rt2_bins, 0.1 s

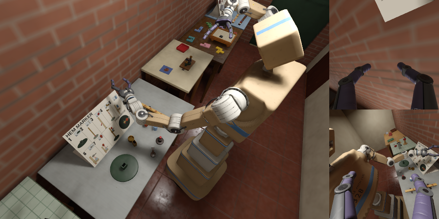R 324 -53 663, -35 85 -39, 89 17 -42, 126, tips 0 -74 146, 0 74 147. L 649 393 355, 98 -20 5, 18 95 25, 62, tips 0 39 146, 0 -39 147. Base. Camera -55 797 1121, 37 -48 -79, -70 -71 11

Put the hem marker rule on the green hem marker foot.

0 128 128 128 128 128 128 0 128 128 128 128 128 128 119 118 121 144 132 114 130 128 128 128 128 128 128 128 128 128
